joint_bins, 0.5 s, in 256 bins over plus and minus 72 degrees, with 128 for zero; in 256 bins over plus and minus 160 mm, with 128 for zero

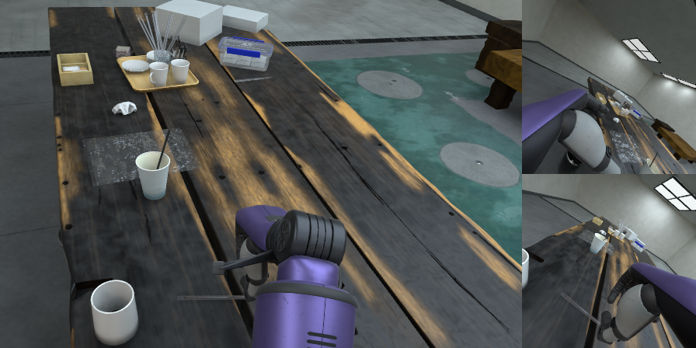R joints 74 49 -34 83 79 -78 -13, 925 -483 67, 5 11 -99, 82 56 10, 10, tips 29 56 196, 30 109 198, 11 76 129, -17 71 115, -37 68 104. L joints 71 43 -38 146 20 -100 133, 743 222 304, 72 -62 -31, -66 -75 -5, 168, tips 26 18 216, 37 -182 218, 7 -183 219, -22 -184 213, -49 -181 180. Torso joints 237. Camera 323 -693 803, 77 26 -59, 39 -91 11

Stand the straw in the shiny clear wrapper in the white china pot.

127 130 129 122 132 123 132 15 128 128 128 128 128 128 128 128 128 128 128 128 128 128 128 128 128 128 128 128 128 128 255 128 128 128 128 128 128 128 128 128 128 128 128 128 128 128 128
